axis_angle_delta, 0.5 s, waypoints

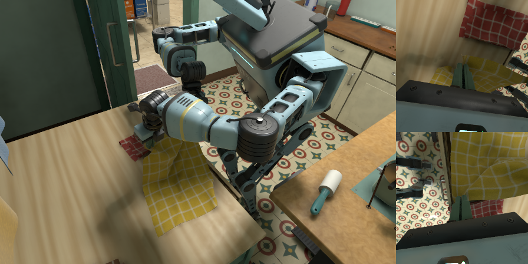R 402 64 316, 10 11 -99, 91 40 14, 2. L 572 137 316, 10 -23 -97, -92 -40 0, 3. Base. Camera 670 791 974, -29 -68 -68, -93 36 4

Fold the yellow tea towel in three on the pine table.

right position: -1.2 -2.5 4.3; rotation: 0.33 -0.94 -0.02 3.0; gripper: 0.4
left position: -1.1 -2.4 4.2; rotation: -0.77 -0.58 -0.25 1.7; gripper: 0.6
base: 0.0 0.0 0.0
